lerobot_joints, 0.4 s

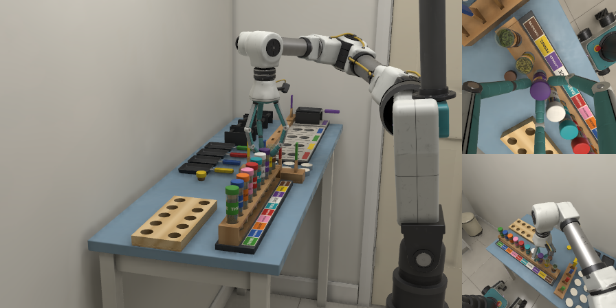R joints 120 65 -100 115 -76 97 115, 429 -247 987, 0 0 -100, -43 90 0, 30, tips 0 -20 197, 21 11 199, -17 12 198. Torso joints 272. Base. Camera 96 1334 1467, 25 -92 -29, -97 -26 0
{"j1.pos": 119.8, "j2.pos": 64.6, "j3.pos": -99.5, "j4.pos": 115.3, "j5.pos": -75.9, "j6.pos": 96.8, "j7.pos": 115.0, "grip.pos": 17, "thumb_x.pos": 0.0, "thumb_y.pos": -20.2, "thumb_z.pos": 197.4, "index_x.pos": 20.9, "index_y.pos": 10.5, "index_z.pos": 199.0, "middle_x.pos": -17.3, "middle_y.pos": 11.9, "middle_z.pos": 198.3, "t1.pos": 271.6, "forward.pos": 0.0, "left.pos": 0.0, "turn_left.pos": 0.0}

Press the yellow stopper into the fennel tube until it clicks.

{"j1.pos": 121.4, "j2.pos": 63.1, "j3.pos": -97.9, "j4.pos": 110.2, "j5.pos": -74.2, "j6.pos": 100.3, "j7.pos": 111.4, "grip.pos": 29, "thumb_x.pos": 0.0, "thumb_y.pos": -31.8, "thumb_z.pos": 198.9, "index_x.pos": 28.5, "index_y.pos": 16.1, "index_z.pos": 199.5, "middle_x.pos": -26.8, "middle_y.pos": 16.9, "middle_z.pos": 198.8, "t1.pos": 271.9, "forward.pos": 0.2, "left.pos": 0.0, "turn_left.pos": 0.0}
